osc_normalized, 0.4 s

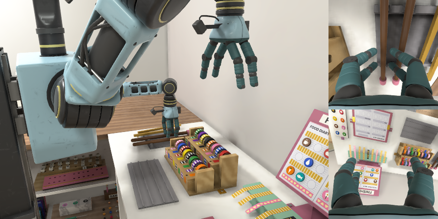R 392 -267 416, 0 0 -100, 0 100 0, 112, tips 19 -66 131, 19 66 131, -19 66 131, -19 -66 131. L 529 262 58, -1 0 -100, 19 98 0, 25, tips 19 21 131, 19 -20 131, -19 -21 131, -19 21 131. Base. Camera -15 -735 532, 44 85 -30, 88 -47 -3

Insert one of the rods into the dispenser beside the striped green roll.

[0.000, 0.000, 0.000, 0.000, 0.000, 0.000, -1.00, 0.000, 0.000, 0.000, 0.000, 0.000, 0.000, 0.000, 0.000, 0.000, 0.000, 0.000, 0.000, 0.000, -0.002, -0.106, -0.003, -0.005, -0.007, 0.76, 0.000, -0.039, -0.002, 0.000, 0.040, -0.001, 0.000, 0.030, -0.001, 0.000, -0.033, -0.001, 0.000, 0.000, 0.000]
